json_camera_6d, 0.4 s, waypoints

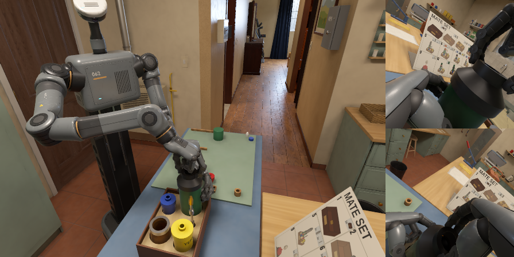R -12 140 693, 4 89 46, 96 9 -26, 44, tips 16 16 123, 26 76 125, 6 76 124, -14 43 56. L -1 229 746, -42 71 -57, -89 -18 42, 75, tips 17 1 124, 28 -91 125, 6 -90 125, -13 -40 67. Base. Camera 663, -4 -89 -46
{"right": {"position": [-0.012, 0.140, 0.693], "rotation": [0.274, -0.452, 0.849, 0.961, 0.092, -0.261], "gripper": 0.044, "thumb": [0.016, 0.016, 0.123], "index": [0.026, 0.076, 0.125], "middle": [0.006, 0.076, 0.124], "ring": [-0.014, 0.043, 0.056]}, "left": {"position": [-0.001, 0.229, 0.746], "rotation": [-0.193, -0.683, -0.705, -0.888, -0.185, 0.422], "gripper": 0.075, "thumb": [0.017, 0.001, 0.124], "index": [0.028, -0.091, 0.125], "middle": [0.006, -0.090, 0.125], "ring": [-0.013, -0.040, 0.067]}, "base": [0.000, 0.000, 0.000]}

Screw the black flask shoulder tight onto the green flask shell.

{"right": {"position": [-0.008, 0.141, 0.696], "rotation": [0.923, -0.206, 0.324, 0.383, 0.417, -0.825], "gripper": 0.028, "thumb": [0.019, 0.032, 0.121], "index": [0.026, 0.067, 0.124], "middle": [0.006, 0.068, 0.122], "ring": [-0.013, 0.043, 0.056]}, "left": {"position": [-0.001, 0.229, 0.747], "rotation": [-0.193, -0.683, -0.705, -0.888, -0.184, 0.421], "gripper": 0.057, "thumb": [0.018, -0.019, 0.124], "index": [0.027, -0.083, 0.125], "middle": [0.006, -0.083, 0.124], "ring": [-0.013, -0.040, 0.064]}, "base": [0.000, 0.000, 0.000]}
